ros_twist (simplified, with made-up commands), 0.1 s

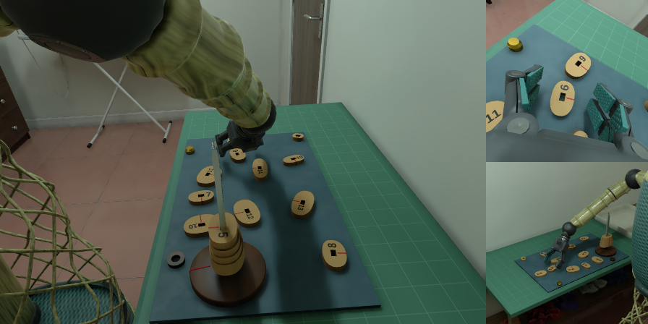R 685 154 53, -17 69 -70, 97 24 0, 84. Camera 653 -638 498, 5 84 -54, 99 -9 -5

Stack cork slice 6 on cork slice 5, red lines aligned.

twist: {linear: {x: -0.011, y: 0.015, z: -0.025}, angular: {x: 0.00, y: 0.00, z: 0.00}}
gripper: {position: 0.084}
